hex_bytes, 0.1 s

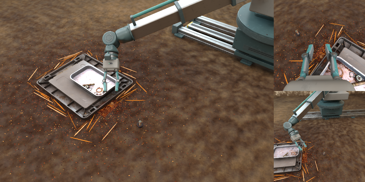R -146 795 857, -1 59 -81, -100 0 1, 38. Camera 898, -3 69 72, 100 4 0

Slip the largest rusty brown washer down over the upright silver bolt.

7748B175A86E8057AE9B9
